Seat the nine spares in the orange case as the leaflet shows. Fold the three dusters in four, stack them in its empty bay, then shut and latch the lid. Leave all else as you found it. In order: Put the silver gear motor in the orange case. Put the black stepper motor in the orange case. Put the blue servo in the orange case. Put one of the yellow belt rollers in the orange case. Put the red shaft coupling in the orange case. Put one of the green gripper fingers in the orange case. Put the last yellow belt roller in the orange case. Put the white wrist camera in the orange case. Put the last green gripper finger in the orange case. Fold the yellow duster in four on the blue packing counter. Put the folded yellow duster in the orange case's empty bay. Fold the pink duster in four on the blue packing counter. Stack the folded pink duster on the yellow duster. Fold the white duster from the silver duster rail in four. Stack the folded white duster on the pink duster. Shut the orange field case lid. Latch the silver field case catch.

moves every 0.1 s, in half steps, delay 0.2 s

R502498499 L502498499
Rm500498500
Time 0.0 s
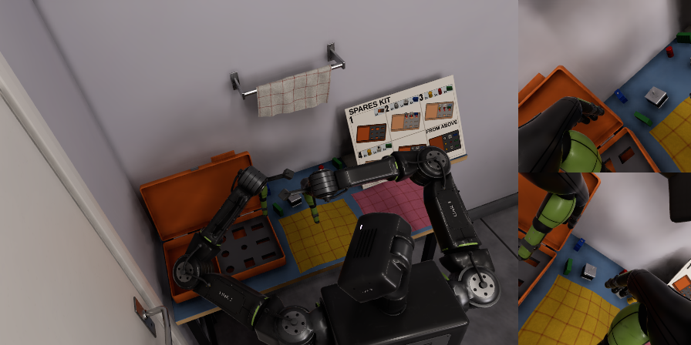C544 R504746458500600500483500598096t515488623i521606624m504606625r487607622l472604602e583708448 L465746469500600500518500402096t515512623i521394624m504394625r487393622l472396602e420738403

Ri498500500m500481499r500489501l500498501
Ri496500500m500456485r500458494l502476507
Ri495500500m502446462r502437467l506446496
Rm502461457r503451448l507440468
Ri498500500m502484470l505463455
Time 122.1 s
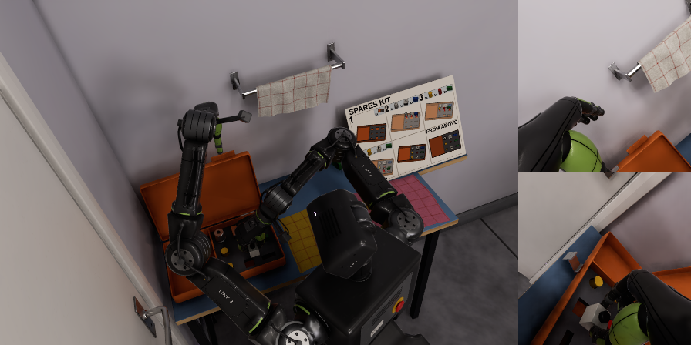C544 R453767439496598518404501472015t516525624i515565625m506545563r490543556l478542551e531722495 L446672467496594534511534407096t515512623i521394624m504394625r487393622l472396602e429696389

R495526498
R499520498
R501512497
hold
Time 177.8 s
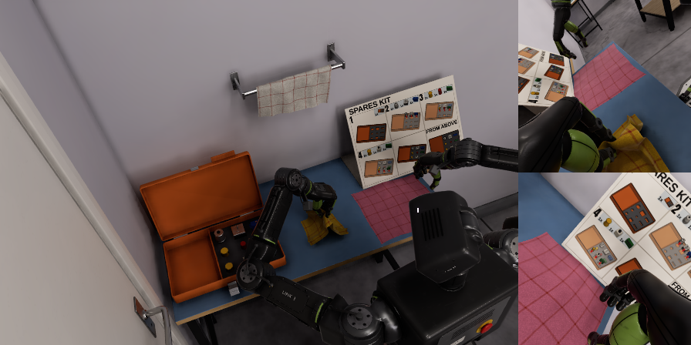C544 R601769491497600501454498589045t515517624i521577626m504577625r487578621l472580609e687735447 L514768468500600500404499472000t515466624i522453625m503455625r487453621l473451609e460752404

L494448496500496500500
L491448495500490500500
L489448494500482500500
L483448492500474500500e489466485
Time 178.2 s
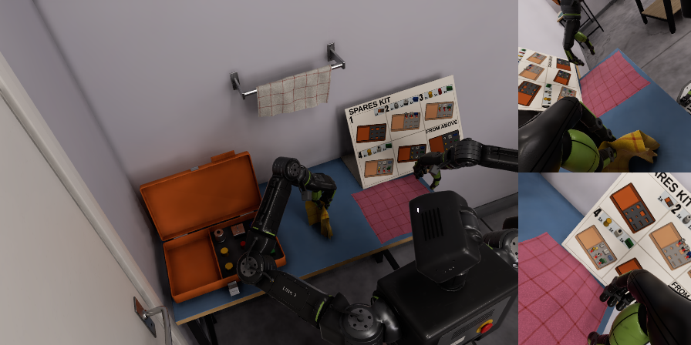C544 R601769491497600501454498589045t515517624i521577626m504577625r487578621l472580609e687735447 L514759468500600500404499471000t515466624i522453625m503455625r487453621l473451609e461746406

L479448492500470500500e487466482
Re501494497 L479450492500472500500e487468482
L486458493500478500500
R499498498500500500500 L489470494501484502500
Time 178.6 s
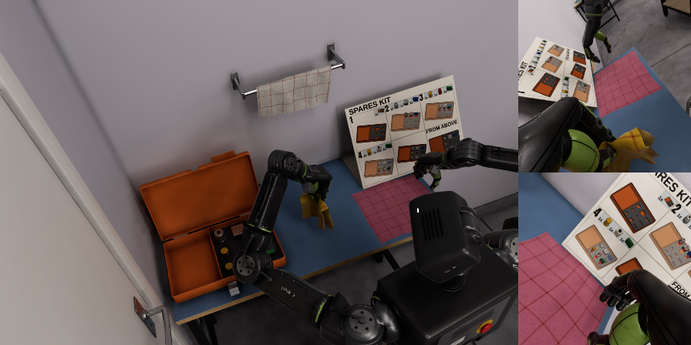C544 R601769491497600500454498589045t515517624i521577626m504577625r487578621l472580609e687735447 L511747467500600499411499454000t515466624i522453625m503455625r487453621l473451609e459739404

L494486496501492502500
hold
hold
hold
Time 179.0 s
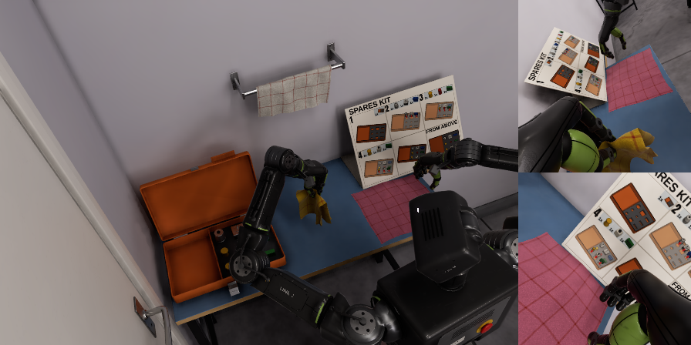C544 R601769491496600500454498589045t515517624i521577626m504577625r487578621l472580609e687734447 L508740466499600500417499444000t515466624i522453625m503455625r487453621l473451609e458735402

hold
hold
hold
hold
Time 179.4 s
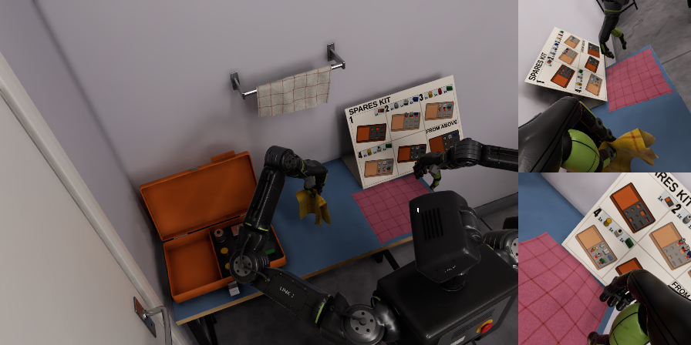C544 R601769491496600500454498589045t515517624i521577626m504577625r487578621l472580609e687734447 L508740466499600500417499444000t515466624i522453625m503455625r487453621l473451609e458735402

hold
hold
hold
hold
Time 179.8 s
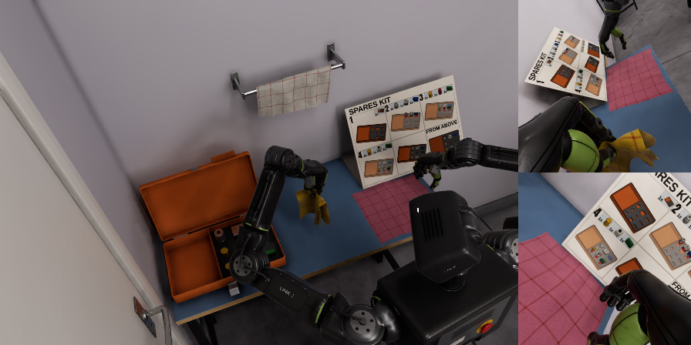C544 R601769491496600500454498589045t515517624i521577626m504577625r487578621l472580609e687734447 L508740466499600500417499444000t515466624i522453625m503455625r487453621l473451609e458735402

L482496491500492500500
L462494485500484500500
L441490477502476499500
L427486472503472501500
